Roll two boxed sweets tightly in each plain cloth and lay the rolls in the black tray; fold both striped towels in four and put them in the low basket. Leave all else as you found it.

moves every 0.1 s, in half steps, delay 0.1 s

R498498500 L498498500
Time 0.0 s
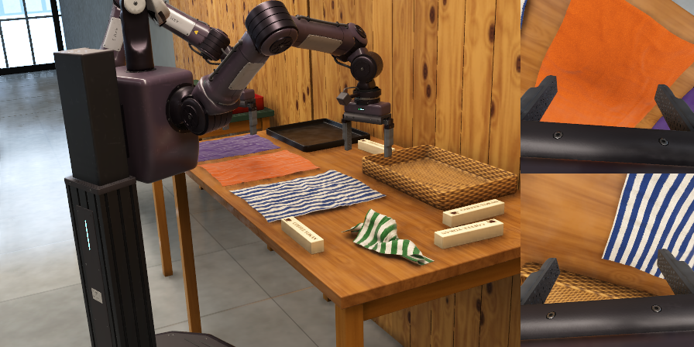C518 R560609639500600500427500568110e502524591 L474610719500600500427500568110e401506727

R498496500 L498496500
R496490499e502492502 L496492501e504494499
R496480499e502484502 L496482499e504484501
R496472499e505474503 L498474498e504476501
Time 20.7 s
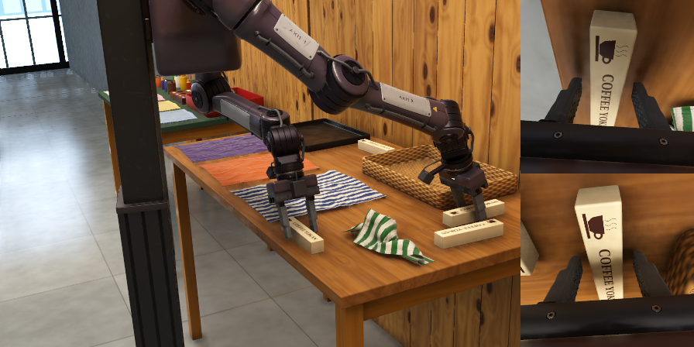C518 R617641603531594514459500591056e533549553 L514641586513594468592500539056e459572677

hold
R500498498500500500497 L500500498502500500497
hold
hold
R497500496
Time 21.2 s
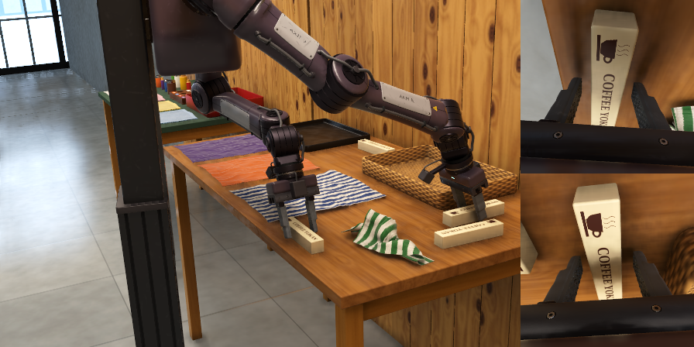C518 R617640604531594514459500591056e533549554 L514641586514594469592500539056e460572676

R497500496500500500497 L498500498500500498497
hold
R498498498500500498497 L500500498500500500497
hold
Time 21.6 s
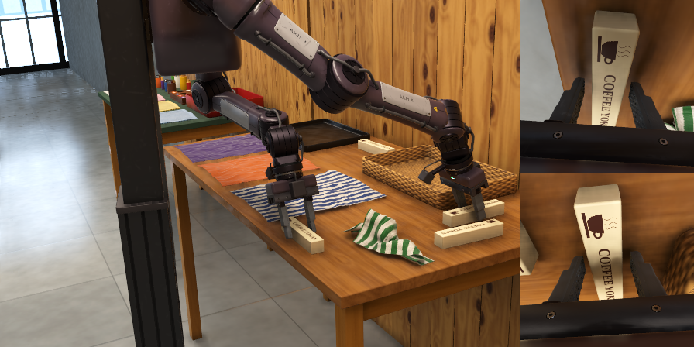C518 R617641603531594514459500591050e533549554 L514641586514594469592499539050e460572677

R497498496500500500497 L498500498500500500497
hold
R500498498500500500497 L498500498500500500497
hold
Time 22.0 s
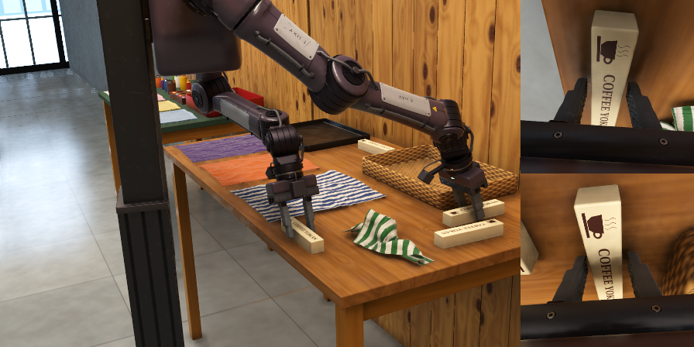C518 R617641603531594514459500591044e533549553 L514641586514594469592499539044e460572677

R498498500500500500497 L500498498500500500497
hold
R498498498500500500497 L497500496500500500497
R497500496
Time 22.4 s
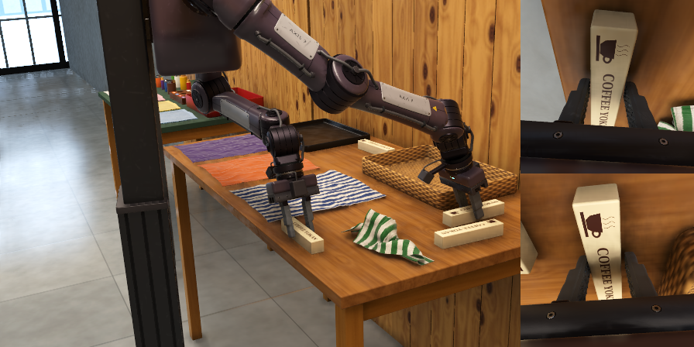C518 R617640604531594514459500591038e533549554 L514640586514594469592500539038e459572677

R497500496500500500497 L500500498500500500497
hold
R498498498502500500497 L500500498500500500497
L498500498
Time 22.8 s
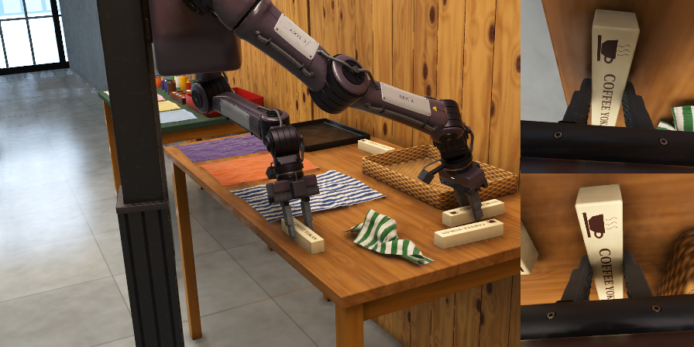C518 R617641604531594513459501591032e533549554 L514641586514594468592500539032e459572677

hold
hold
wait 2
Le511498504
Le535494514
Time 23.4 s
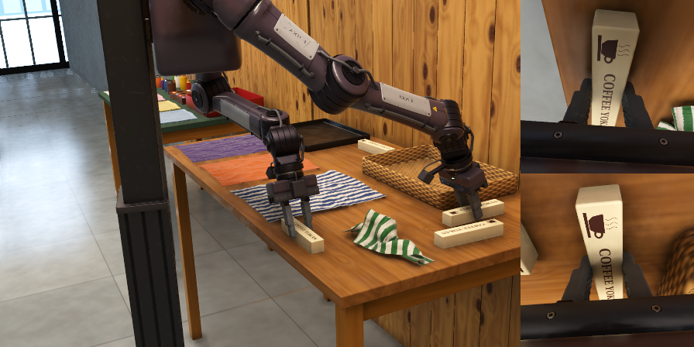C518 R617641604531594514459500591032e533549554 L514641586514594468592500539032e459572677

L500500498e555490521
R500498498 Le560488519
Le562486517
Le562482515
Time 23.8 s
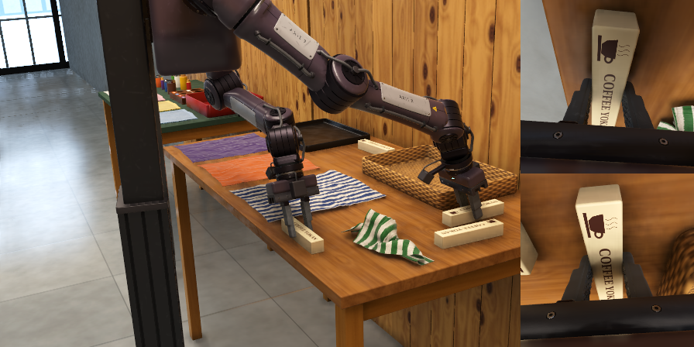C518 R617641604531594514459500591032e533549554 L514641586514594468592500539032e469570681

Le563478513
Le565476509
Le566474504
L498496498e562472503
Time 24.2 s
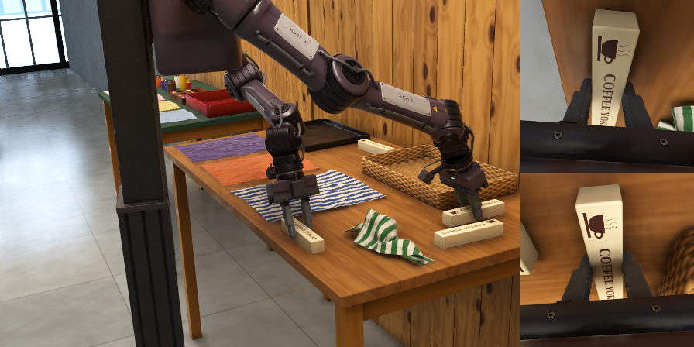C518 R617641604531594514459500591032e533549554 L514641586514594468592500539032e483565684

R495490497 L500478500e537480503
R495484495 L500456502
R492480491 L501446504
R490482490 L501448506
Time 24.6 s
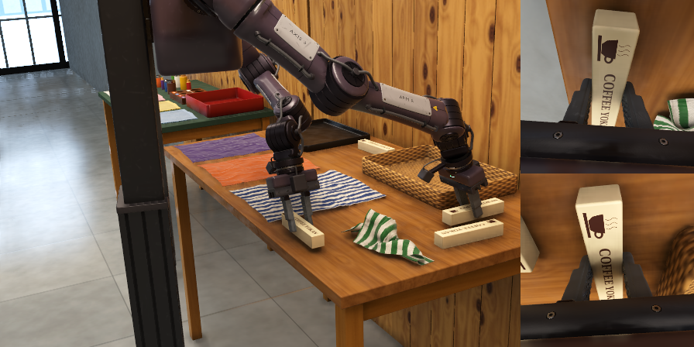C518 R616640603531594514459500591032e533550552 L514637586514594468592500539032e491561686

R488490488 L510456512
R487496484 L518464523
R484498481500502500500 L529470537
R479498475 L540472550
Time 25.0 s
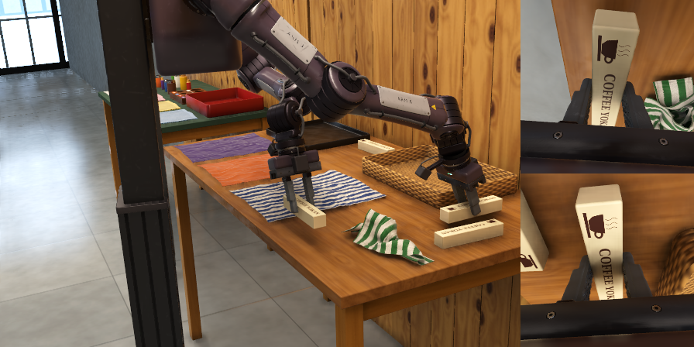C518 R614637601531594514459500591032e531552547 L516626590514594468592500539032e491561688

R475498472500504500500 L547476558
R472498469 L552480560
R472498469500504500500 L552486562
R474498470500504500500 L550490560
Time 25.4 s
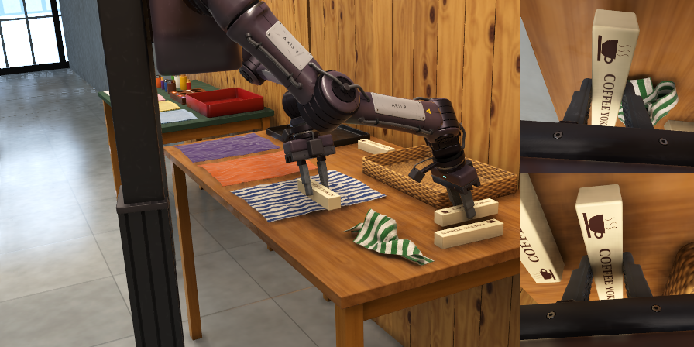C518 R609637595531594513461500592032e526555539 L527621603514594468592500539032e491556696

R475498474 L549496558e508472533
R477498474500502500500 L549498556
R482498479 L549498558502502500500
R487500484500502500500 L552498560502504500500
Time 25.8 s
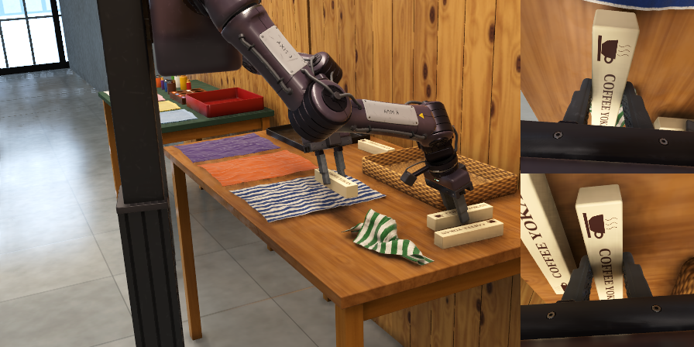C518 R605637590532594512463500593032e522557532 L536620615514594468592500539032e492550704

R490500490 L554498561500504498500
R492502491 L554500563500506498500
R493504493 L556498563500506500500
R495506495 L556498561500506500500
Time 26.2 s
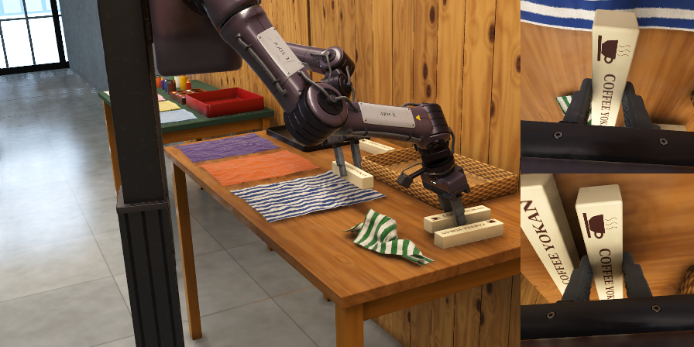C518 R602637587532594512464500593032e520558530 L550620630513594468593499536032e493545708

R495508495 L556498561502506500500
R495508495 L552498562502508500500
R495508495 L551496558500508500500
R495506497 L549496554500506500500
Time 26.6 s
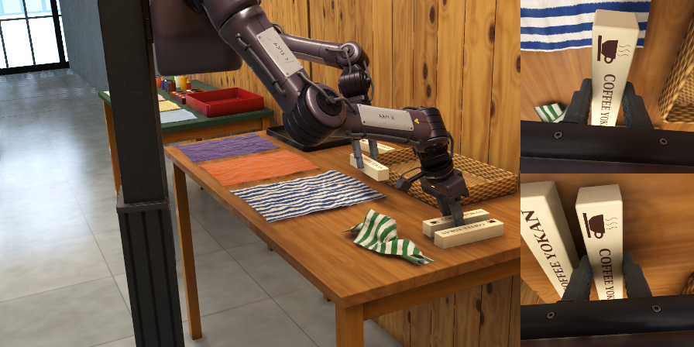C518 R602639586532594512464500593032e519558529 L562620645511594468595500530032e496541710

L546498551500506498500
L542498549500506498500
R497498496 L538498544502504500500
L533496537502504500500
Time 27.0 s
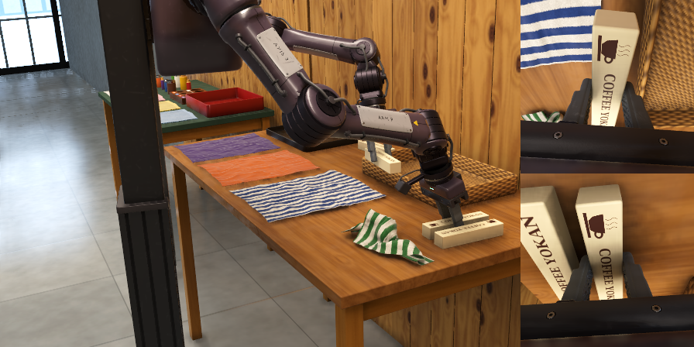C518 R601640586532594512464500593032e519558529 L573620657509594467597500526032e501538709

L518496519
hold
R498498498 L498498498
hold
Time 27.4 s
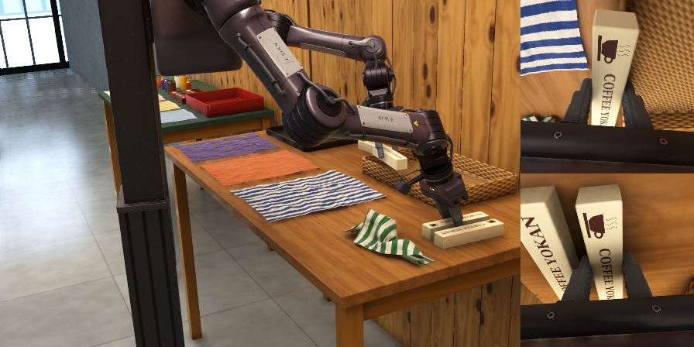C518 R601641586532594512464500593032e519558529 L578620662509594467597499524032e504536707

R500498498502500500508
hold
hold
hold
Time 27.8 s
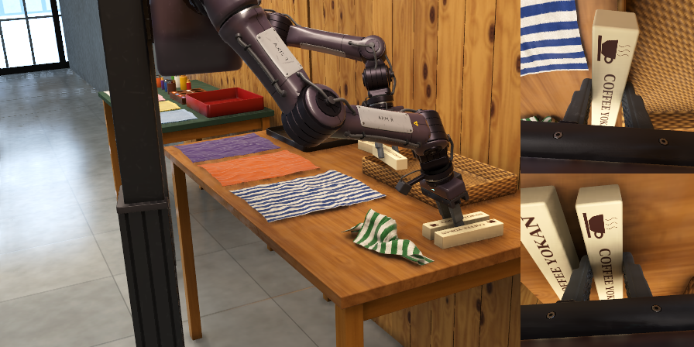C518 R601641586532594512464500593034e519558529 L578620662509594467597499524032e504536707

hold
hold
R495486497
R491470496
R491464494e502492487
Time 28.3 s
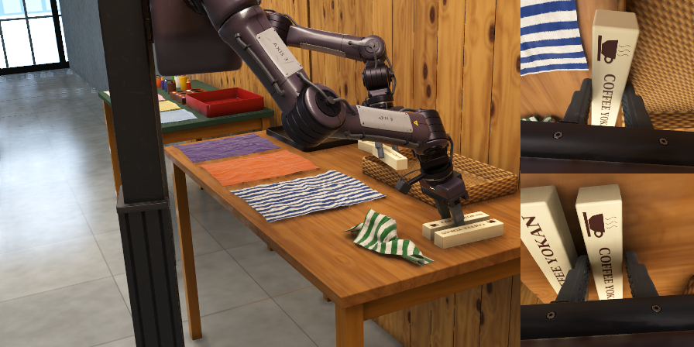C518 R601639586532594513464500593040e519558528 L578620662509594467597499524032e504536707

R493466495500500500532
R497474492
R498484488500500500540
R501490486500500500540
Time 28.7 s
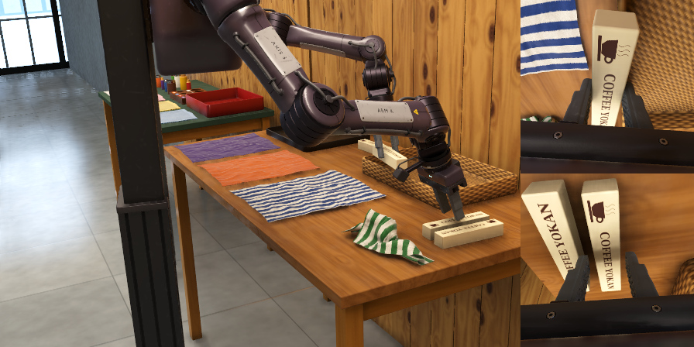C518 R600632585532594512464500593040e518557525 L578620662509594467597499524032e504536707

R505494483500500500540
R505498483500500500540
R505500483500500500530
R503502483
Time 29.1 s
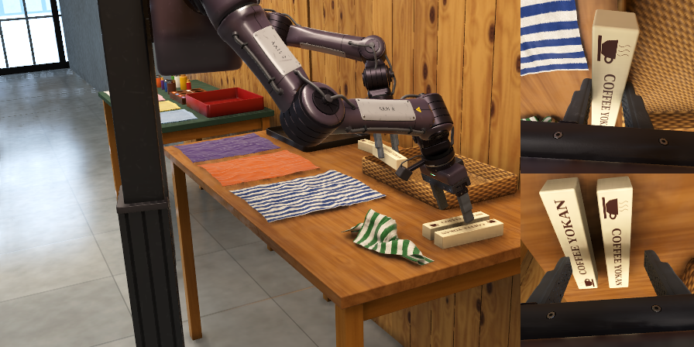C518 R601631582532594512464500593088e518557524 L578620662509594467597499524032e504536707

R504506487
R503512493
R500516498
R500524500
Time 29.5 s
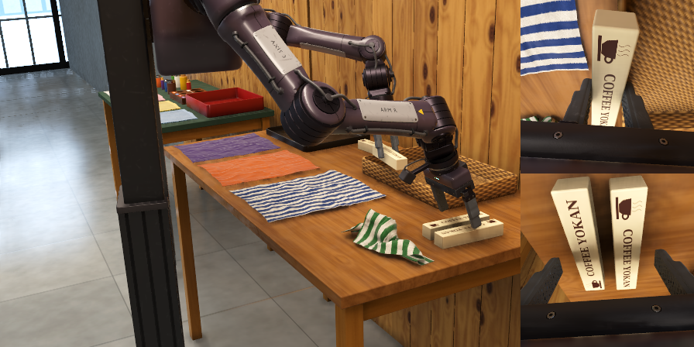C518 R602633580532594512464500593104e519556524 L578620662509594467597499524032e504536707

R502528500
R502528500
R500524500
R500512498
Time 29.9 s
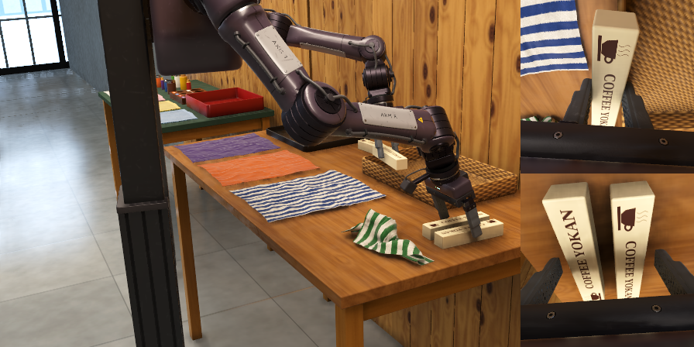C518 R603639580532594512464500593104e519557526 L578620662509594467597499524032e504536707

hold
hold
R497500496500500500497
hold
hold
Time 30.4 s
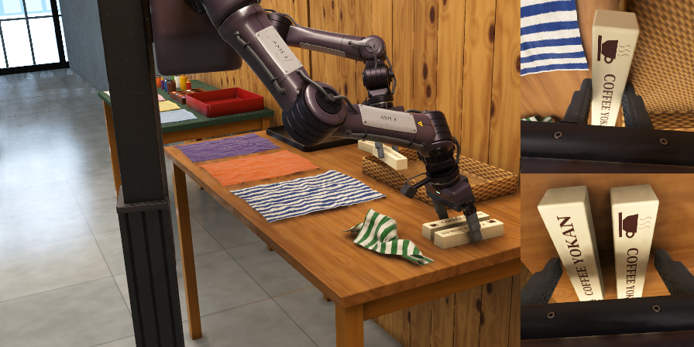C518 R603641580532594512464500593104e519557526 L578620662509594467597499524032e504536707

R500498498
R500498498500500498497
hold
R498500498500500500497
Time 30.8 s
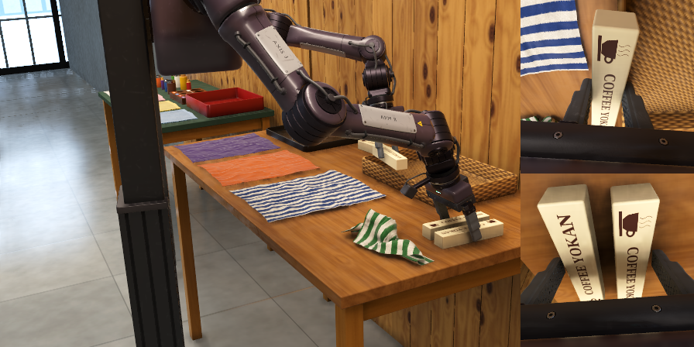C518 R603640580532594512464501593098e519557526 L578620662509594467597499524032e504536707

hold
R498498498500500500497
hold
R498500498500500500497
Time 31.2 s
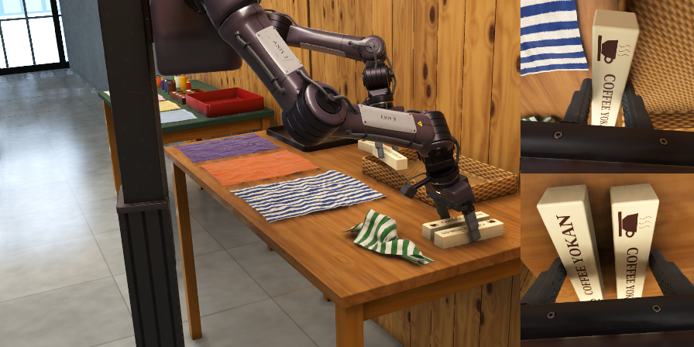C518 R603640580532594512464501593092e519557526 L578620662509594467597499524032e504536707

R498500498
R498498498502500500497
hold
R497498496500500500497
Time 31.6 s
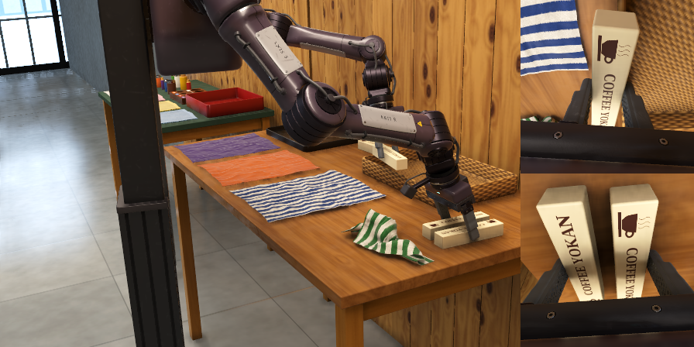C518 R603640580532594512464500593086e519557526 L578620662509594467597499524032e504536707

hold
R500500498500500500497
hold
R498498498500500500497
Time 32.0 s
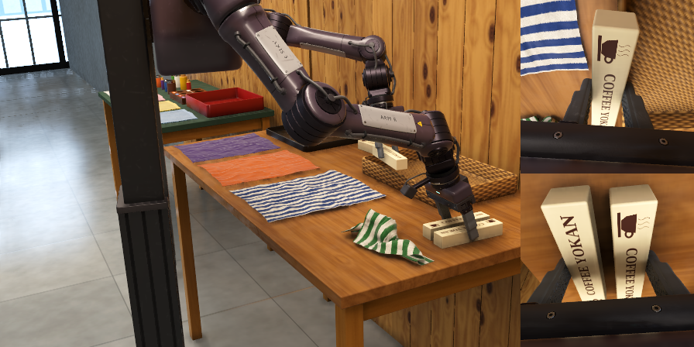C518 R603640580532594512464500593080e519557526 L578620662509594467597499524032e504536707

R498498498
R498500498500500500497
hold
R498498498500500500497
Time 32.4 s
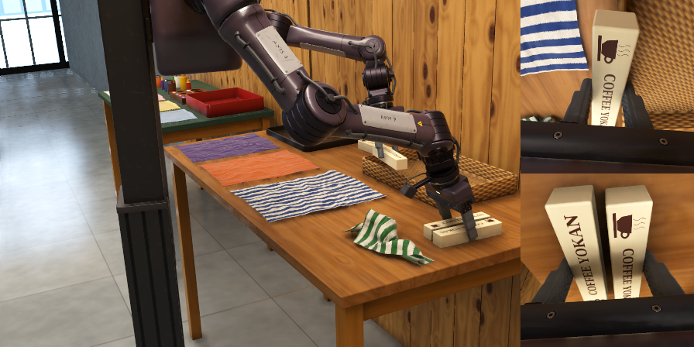C518 R603641580532594512464500593074e519557526 L578620662509594467597499524032e504536707

hold
R500500498500500500497
hold
R498498498502500500497
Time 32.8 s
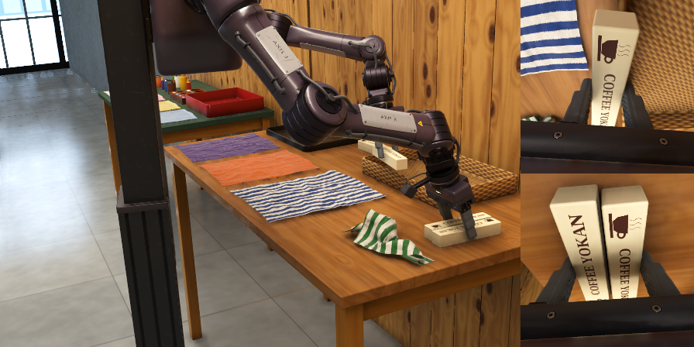C518 R603640580532594512464501593068e519557527 L578620662509594467597499524032e504536707

R498498498
R497500496500500500497
hold
R498500498500500500497
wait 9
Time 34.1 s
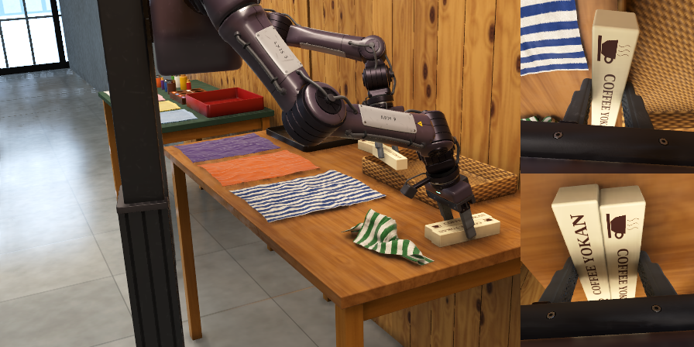C518 R603640580532594512464500593063e519557526 L578620662509594467597499524032e504536707

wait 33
R497490496
R497478496
R500466498
R498464498
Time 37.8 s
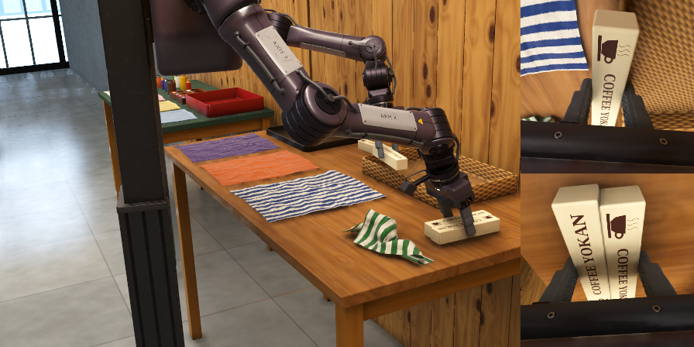C518 R603639580532594512464500593063e519557526 L578620662509594467597499524032e504536707

R496466499
R496466499
R491466498500496500500
R486466499500492500500
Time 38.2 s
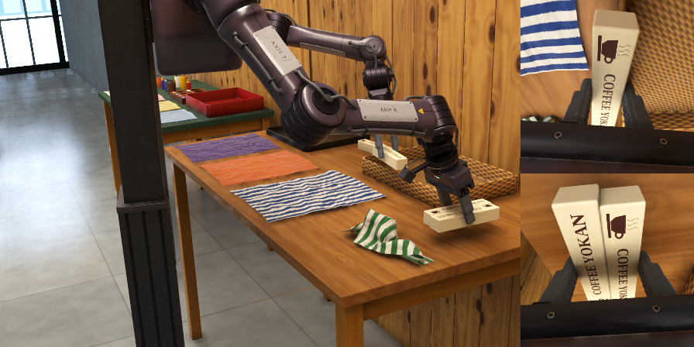C518 R602631580531594512464500593063e518557524 L578620662509594467597499524032e504536707

R477466498500486498500
R471466499500478498500
R465466500502474500500
R462470501502472500500
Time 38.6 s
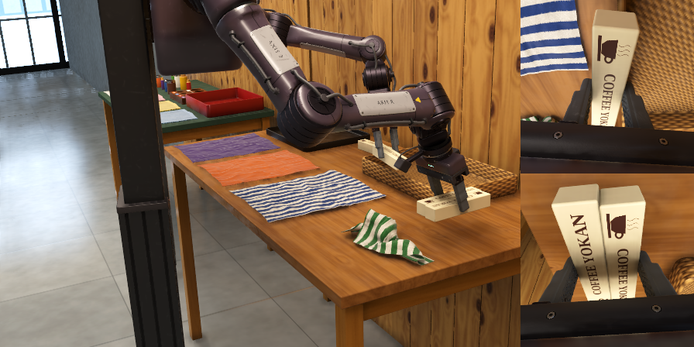C518 R597624580530594516452501588063e517556520 L578620662509594467597499524032e504536707

R460478501500470500500
R460486501500472500500
R460492503500472500500
R458496504500472500500
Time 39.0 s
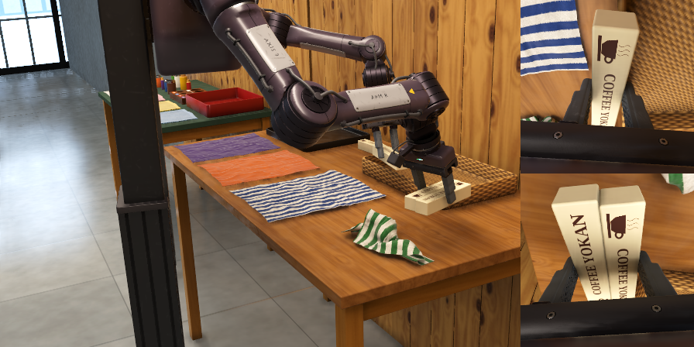C518 R588620581526594522434500575063e514554515 L578620662509594467597499524032e504536707

R456498504500472500500
R452498507500470500500
R450498507500468500500
R447498508502468500500
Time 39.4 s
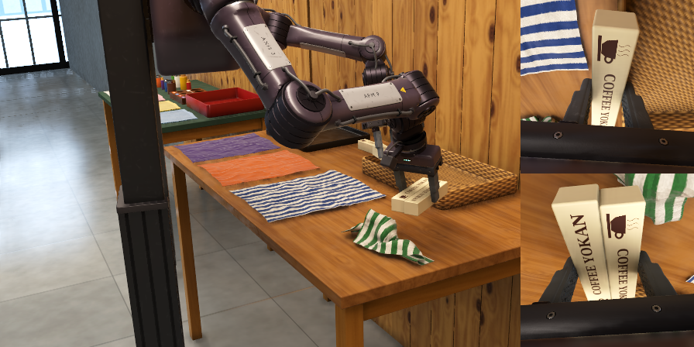C518 R580620582521594527420501560063e512553511 L578620662509594467597499524032e504536707

R444498506502468500500
R445498508500466500500
R445498510500466500500
R445498510500468500500
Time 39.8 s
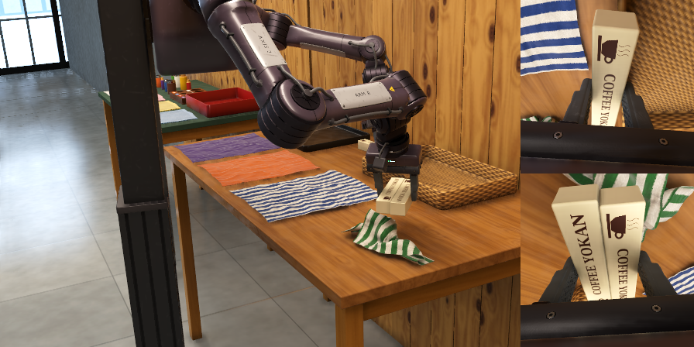C518 R567620585512594532406501535063e509552507 L578620662509594467597499524032e504536707

R445496510500468502500
R445496508500468500500
R448498507502470500500
R449498509502470500500
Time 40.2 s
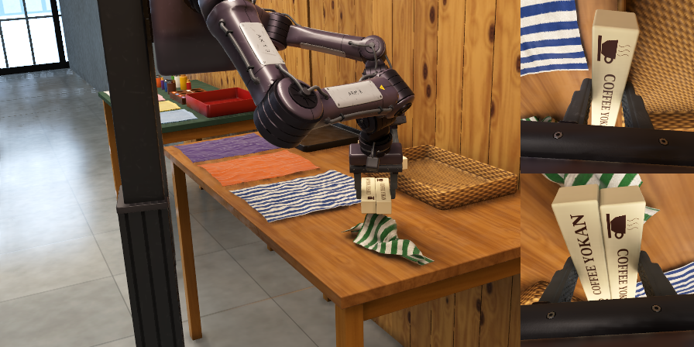C518 R555620587504594534401500511063e507551505 L578620662509594467597499524032e504536707

R453498509500472500500
R457498508500474500500
R460498505500476500500
R466498504500480500500
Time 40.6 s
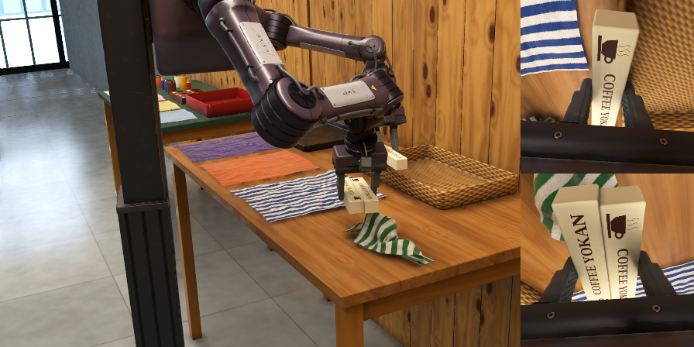C518 R545620589497594534401500490063e507551504 L578620662509594467597499524032e504536707

R478498502
hold
hold
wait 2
R500496498502498500500
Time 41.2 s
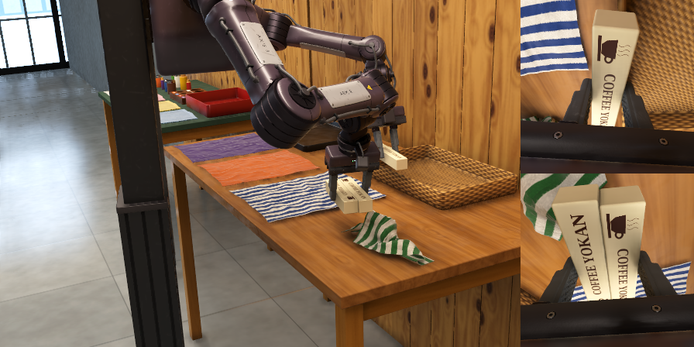C518 R542620590495594533401500484063e506551504 L578620662509594467597499524032e504536707

B501502501
R499498496500500500500 B501504502
R498498498 B502505503
B503506504
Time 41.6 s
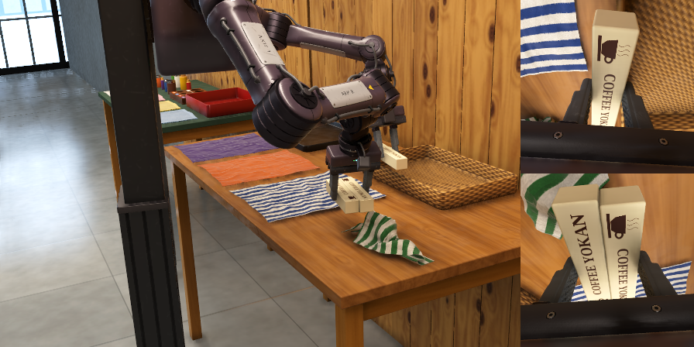C518 R542620591494594534402500483063e507551505 L578620663509594467597499524032e504536708

B503507505
B503508506
B503509506
B503509506
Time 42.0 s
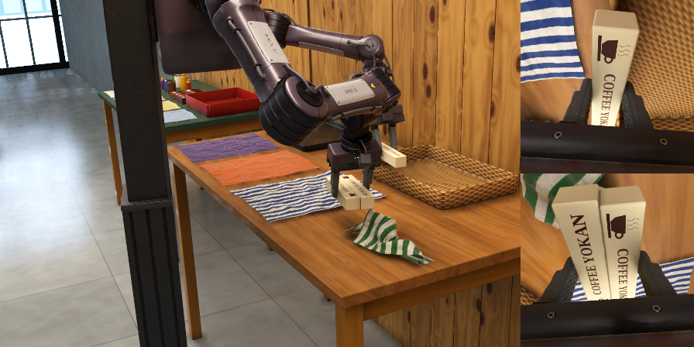C518 R543620596494594533402500481063e509551509 L578620669509594467597499526032e503536712

B504509506
B504509506
L498498498 B504510506
B504509506
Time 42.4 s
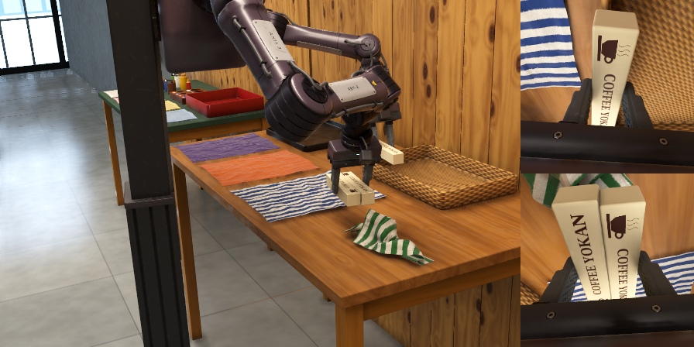C518 R544620601493594533402500480063e512551514 L577620675510594468596499527032e502536717

B503508506
B503507505
B503507504
B502506504
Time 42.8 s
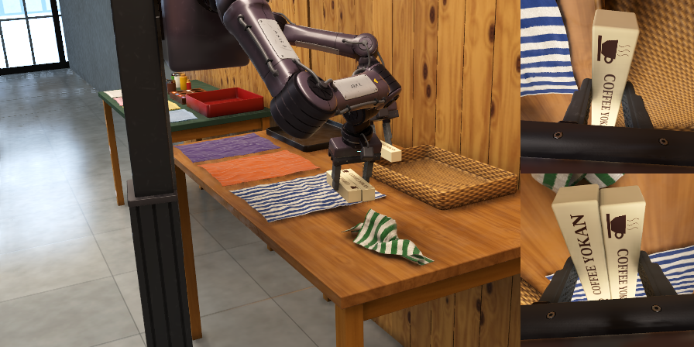C518 R545620607493594533403500478063e514551519 L577620681511594468596499529032e500536722

B501504503
B501503502
hold
hold
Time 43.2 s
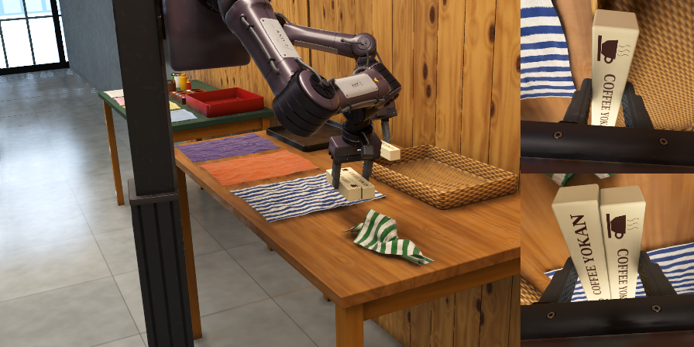C518 R545620610492594533403500477063e515551522 L576620684511594468595499530032e499536725

B501501501
B502503502
B502504503
B502505503
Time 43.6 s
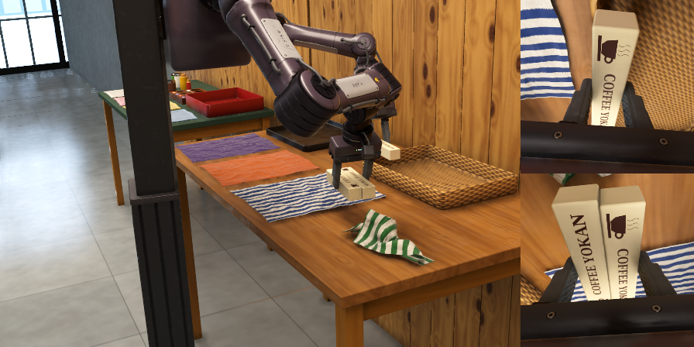C518 R545620610492594533403500477063e516551523 L576620685511594468595499530032e499536726

B502507504
B503508505
B503508506
B504509506
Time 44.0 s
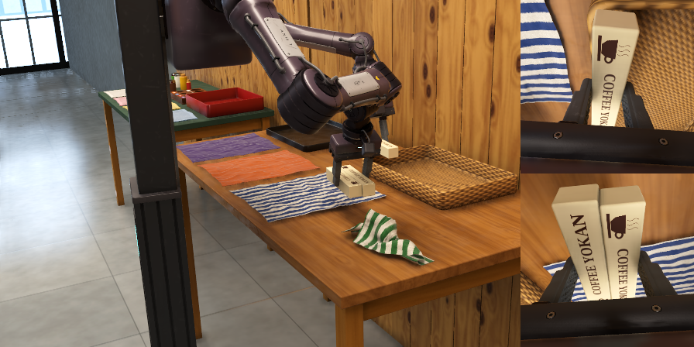C518 R546620616492594533403500475063e517551526 L576620690511594468595499532032e498536729

B504509506
B504509506
B504509506
B504509506
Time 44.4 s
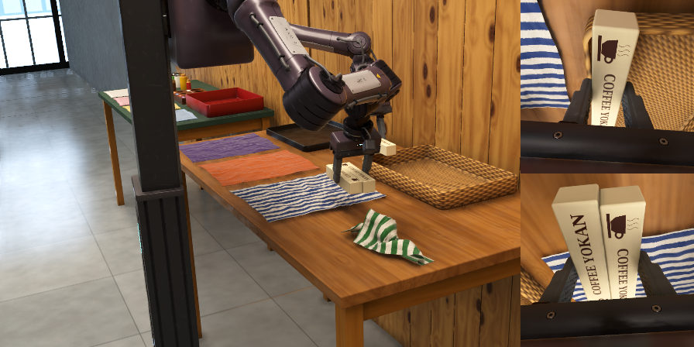C518 R547620622491594533404500473063e520551532 L575620697512594468594499533032e497536734

B503509506
B503508505
B503507504
B502505504
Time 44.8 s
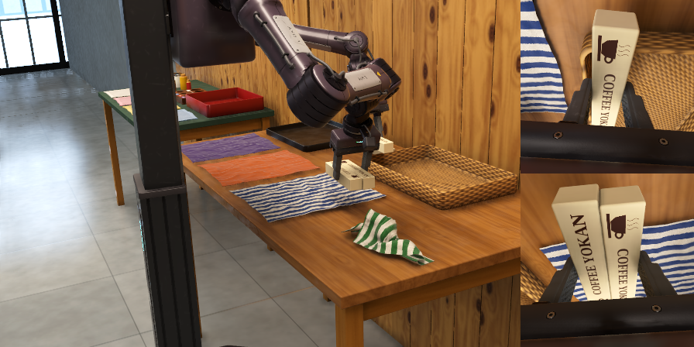C518 R547620627491594533404500472063e522551537 L574620703513594468594499535032e495536739

B502504503
B501503502
hold
B500501501
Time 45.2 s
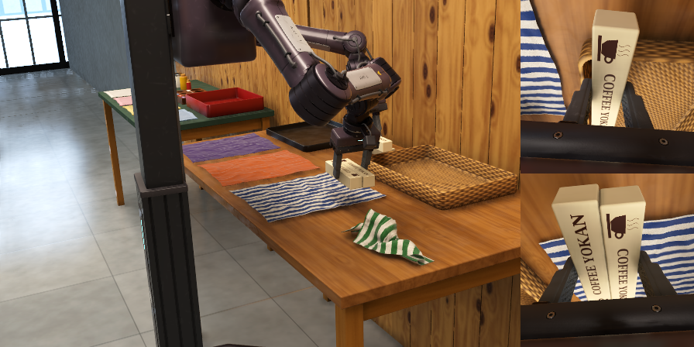C518 R547620630490594532404500471063e523551540 L574620706513594469593499536032e495536742

B501502501
B501503502
B502504503
B502505503
